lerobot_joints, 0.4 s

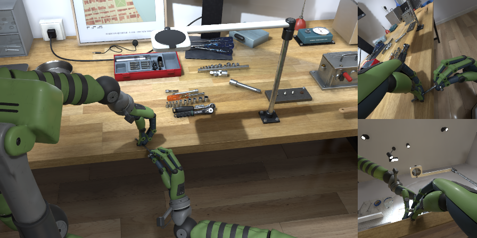R joints 25 89 49 129 -76 -75 -18, 428 171 798, 22 95 24, 34 -31 89, 6, tips 14 31 146, 24 54 145, 6 50 143. L joints 11 -12 18 131 -18 32 1, 443 231 816, -8 2 -100, -96 26 8, 0, tips 15 -31 147, 23 -45 143, 6 -45 144. Torso joints 167. Camera -140 -351 1628, 60 45 -66, 60 -80 0
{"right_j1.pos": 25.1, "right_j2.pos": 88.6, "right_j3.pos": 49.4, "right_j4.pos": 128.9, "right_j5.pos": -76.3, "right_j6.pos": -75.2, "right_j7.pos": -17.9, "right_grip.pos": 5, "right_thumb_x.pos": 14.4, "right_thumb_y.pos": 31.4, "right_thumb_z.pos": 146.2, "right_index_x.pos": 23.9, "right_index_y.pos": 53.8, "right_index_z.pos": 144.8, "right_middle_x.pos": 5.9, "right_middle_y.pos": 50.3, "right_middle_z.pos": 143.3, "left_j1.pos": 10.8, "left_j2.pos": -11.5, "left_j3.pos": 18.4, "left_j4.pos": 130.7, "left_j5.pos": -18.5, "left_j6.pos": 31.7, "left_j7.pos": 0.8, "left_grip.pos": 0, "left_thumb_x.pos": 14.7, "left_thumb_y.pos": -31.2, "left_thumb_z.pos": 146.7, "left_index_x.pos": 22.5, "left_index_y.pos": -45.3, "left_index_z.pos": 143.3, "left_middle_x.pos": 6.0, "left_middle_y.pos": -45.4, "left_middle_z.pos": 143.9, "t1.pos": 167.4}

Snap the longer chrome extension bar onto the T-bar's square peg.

{"right_j1.pos": 25.2, "right_j2.pos": 88.5, "right_j3.pos": 49.4, "right_j4.pos": 128.9, "right_j5.pos": -76.3, "right_j6.pos": -75.2, "right_j7.pos": -17.8, "right_grip.pos": 0, "right_thumb_x.pos": 17.4, "right_thumb_y.pos": 45.4, "right_thumb_z.pos": 145.2, "right_index_x.pos": 20.9, "right_index_y.pos": 40.8, "right_index_z.pos": 138.8, "right_middle_x.pos": 6.0, "right_middle_y.pos": 49.1, "right_middle_z.pos": 141.8, "left_j1.pos": 10.8, "left_j2.pos": -11.5, "left_j3.pos": 18.4, "left_j4.pos": 130.8, "left_j5.pos": -18.6, "left_j6.pos": 31.6, "left_j7.pos": 0.9, "left_grip.pos": 0, "left_thumb_x.pos": 14.8, "left_thumb_y.pos": -34.7, "left_thumb_z.pos": 146.7, "left_index_x.pos": 22.1, "left_index_y.pos": -44.4, "left_index_z.pos": 142.6, "left_middle_x.pos": 6.0, "left_middle_y.pos": -42.9, "left_middle_z.pos": 142.3, "t1.pos": 167.2}
